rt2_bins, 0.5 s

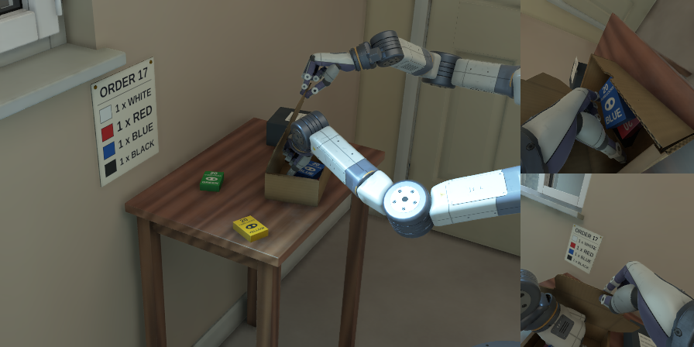R 670 -107 249, 48 30 -82, 87 -7 48, 0, tips 16 40 124, 17 52 126, 6 45 62, -10 43 55, -22 41 51. L 694 -64 34, 46 -3 -89, 14 99 4, 73, tips 15 13 123, 15 -106 123, 6 -44 74, -10 -40 66, -22 -39 60. Base. Camera 415 1551 927, 19 -86 -48, -97 -23 2

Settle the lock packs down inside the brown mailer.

0 128 128 128 128 128 128 254 128 128 128 128 128 128 128 128 128 128 128 128 128 128 128 128 129 133 128 128 128 70 128 128 128 128 128 128 128 128 128 128 128 128 128 128 128 128 128 128
